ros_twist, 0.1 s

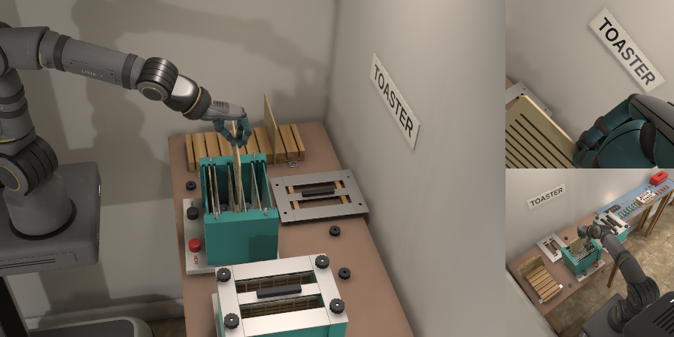R 497 -84 269, 20 -2 -98, 98 -5 20, 0, tips 12 34 103, 18 42 105, 3 43 105. Base. Camera 368 -1020 1009, 13 75 -65, 99 -17 0

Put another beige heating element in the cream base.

twist: {linear: {x: 0.003, y: -0.007, z: -0.010}, angular: {x: 0.00, y: 0.00, z: 0.00}}
gripper: {position: 0.000}
thumb: {thumb_x: 0.000, thumb_y: 0.000, thumb_z: 0.000}
index: {index_x: 0.000, index_y: 0.000, index_z: 0.000}
middle: {middle_x: 0.000, middle_y: 0.000, middle_z: 0.000}
cmd_vel: {linear: {x: 0.000, y: 0.000}, angular: {z: 0.00}}
